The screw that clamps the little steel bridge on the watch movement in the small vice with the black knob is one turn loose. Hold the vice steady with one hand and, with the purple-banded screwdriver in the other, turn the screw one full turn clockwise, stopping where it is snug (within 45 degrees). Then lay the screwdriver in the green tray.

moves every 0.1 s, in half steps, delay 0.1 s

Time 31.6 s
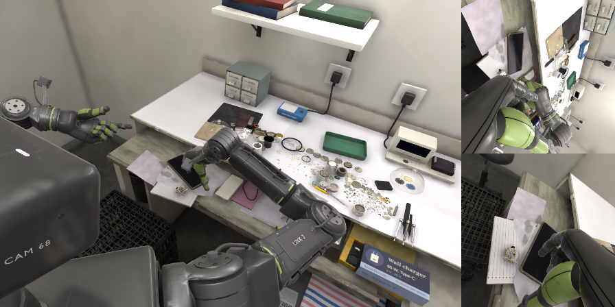C542 R489659401502600499429502570049t515501626i515586621m506544574r490540566l479539559e562628337 L432610405596473491471414458052t515500626i515408626m506456574r490460566l479461560e348615329

R589482486498462498500t500504497i501489487 Li500509499
R589482484498460498500t500506492i501490492 Lt500497498i500511500
R591482484498460498500t500511484i501491498 Lt500491500i500511500
R591480484500462498500t500510485i501488500 Lt500489500i500512500
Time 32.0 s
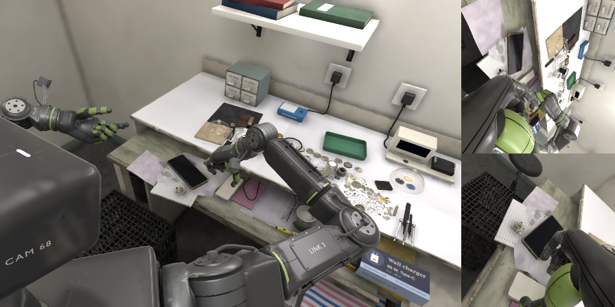C542 R509656398503600498412504547031t516511617i517572608m506544574r490540566l479539559e570619328 L432610405596473491471414458039t515493625i515420626m506456574r490460566l479461560e348615329

R589480484500462498500t501509490i501493500 Lt500489500i500512500
R589482484500460498500t501509496i501495500 Lt500491500i500506500
R589484484499462496500t501511499i500497500 L506498499t500491500i500505500
R589482484499462496500t501510500i500497500 L538504509t500490500
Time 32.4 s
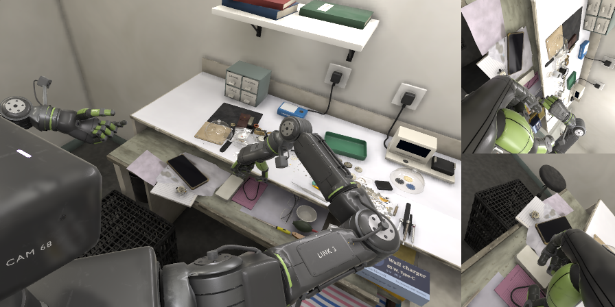C542 R526653395505600499403505524017t517522607i518564608m506543574r490540566l479539559e573615324 L432610405596473491471414458023t515481625i515430626m506456574r490460566l479461560e348615329

R589482484499462496500t501507500i500499500 L577508517t500495499i500509498r500500499l500500499
R591484486499462496500t500498499i501497499m500500499r500500499l500500499 L596510522t500496500i500501500l500500499
R591484484499462496500t500500499i500499500m500500501r500499500l500500501 L596510522t501493498i501507498
R588482482499460496500t500502500m500500501l500500501 L594510522t501485496i502513496m500500497r500500497l500500498
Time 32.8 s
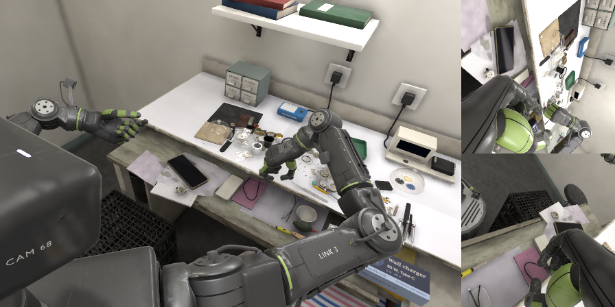C542 R549649392507600501401507493009t517528606i518561608m506543574r490540566l479539559e573613324 L451613410596473490471414458011t516472624i516437625m506456574r490460565l479461559e361616336

R584482483501462496500 L589510519t499501500i499497500m500500501r500500501l500500501
R565488487499472496500t500500499i500499499e489498525 L568508515t499506502m500500501l500500501
R545492491499480496500t500502500i500500499r500501500e492490520 L547506509
R533492493499482496500e495480513 L536502507
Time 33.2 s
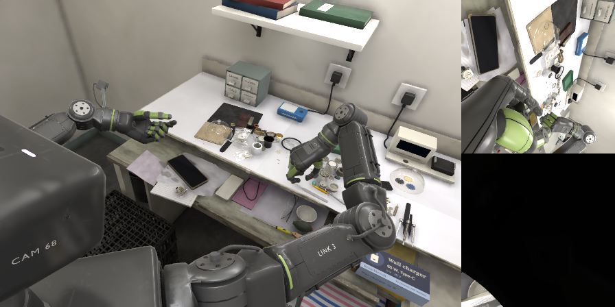C542 R563647389508600503404508473007t517530606i518561608m506543574r490540566l479539560e571613327 L466615413596473490471414458011t515471624i515435625m506456574r490460566l479461559e372616341

R531490492500484498500t500502500i500501500e498470511 L536502507i500499501
R533490491502486498500 L534502505
R535492491502486498500 L521500502
R533494491500486498500 L506498499
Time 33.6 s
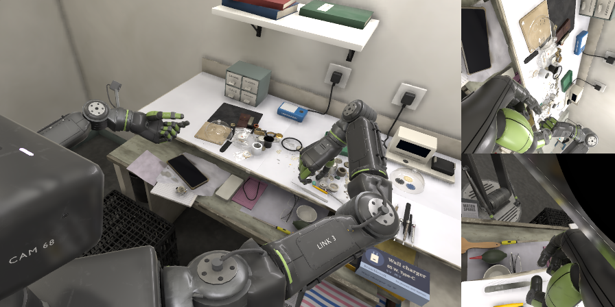C542 R572646388509600504409510460005t517533606i518562607m506543574r490540566l479539560e571606329 L474616415596473490471414458013t515473625i515433626m506456574r490460566l479461559e381616343

R531492494500486498500
R529492494502486498500
R531492492502488498500
R537494491502484498500
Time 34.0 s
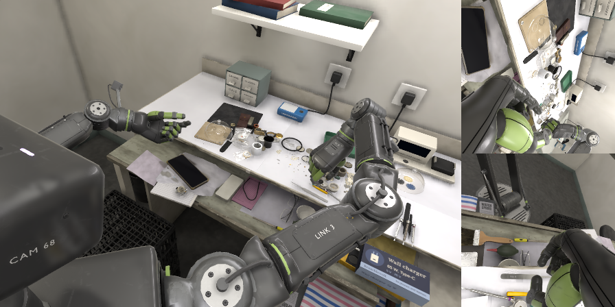C542 R578645387509599505413511452005t517533606i518562607m506543574r490540566l479539560e570600330 L474616415596473491471414458013t515473625i515433626m506456574r490460566l479461559e381616343

R545494491502480500500
R549496490500480498500
R545502489502482498500
R533512491502486498500
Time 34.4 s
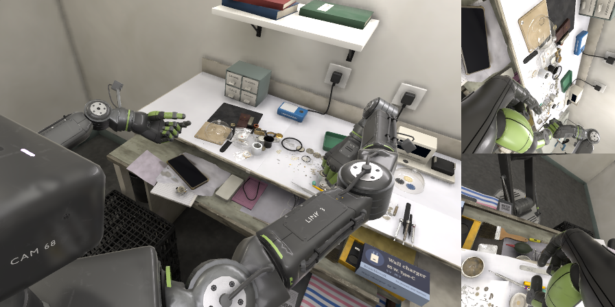C542 R590644386509599508421512439005t517533606i518562607m506543574r490540566l479539560e565592337 L474616415596473491471414458013t515473625i515433626m506456574r490460566l479461559e381616343

R517522493
R505530495500498498500
R499534494
R497532495
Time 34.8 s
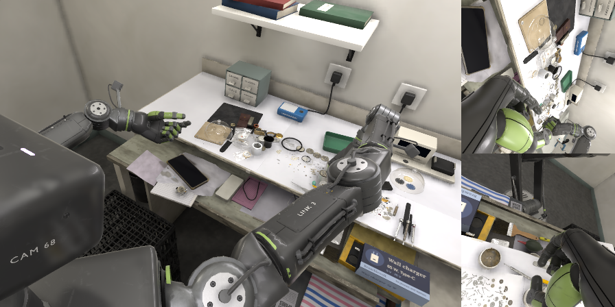C542 R592650385509599508423512437005t517533606i518562607m506543574r490540566l479539560e564594339 L474616415596473491471414458013t515473625i515433626m506456574r490460566l479461559e381616343

R497518495
hold
hold
hold
hold
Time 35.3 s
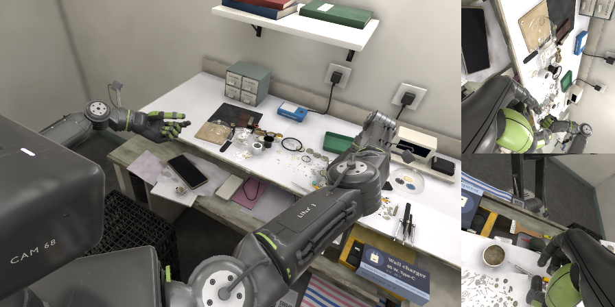C542 R592654385509599508423512437005t517533606i518562607m506543574r490540566l479539560e564596339 L474616415596473491471414458013t515473625i515433626m506456574r490460566l479461559e381616343

hold
R495496493
hold
hold
hold
